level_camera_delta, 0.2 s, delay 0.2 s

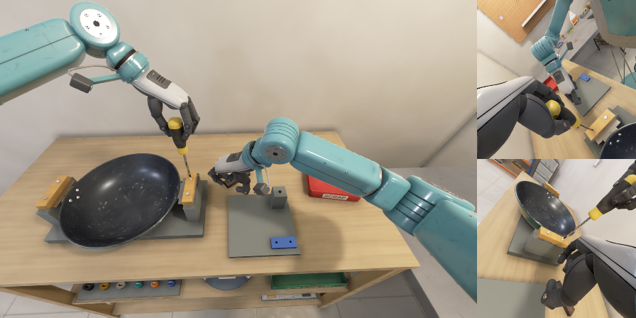R -23 436 314, 0 100 0, -90 0 44, 23, tips 16 21 106, 17 73 108, 6 44 74. L -140 281 362, 0 100 0, -100 0 9, 23, tips 16 -26 124, 25 -64 126, 6 -63 125. Base. Head -3 46. Camera 577, 0 72 70, 100 0 0

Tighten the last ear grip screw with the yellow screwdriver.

R499499499t500500500i500500500m500500500 L499494500500429500485t502479494i498512496m500507497 B500500500
